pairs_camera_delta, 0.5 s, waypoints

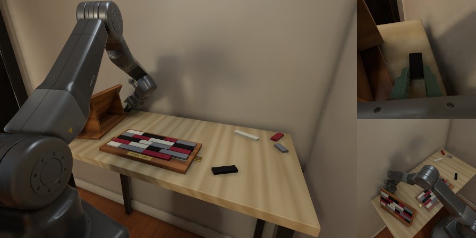R -285 -59 1017, -60 46 65, 53 -38 76, 23. Base. Camera 342, 0 -93 -37

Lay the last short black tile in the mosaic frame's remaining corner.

position x=+55 y=+10 z=-33 rotation rx=-0.1 ry=+1.7 rz=+0.6 grip=-9 | base forward=+0 left=+0 turn_left=+0.0
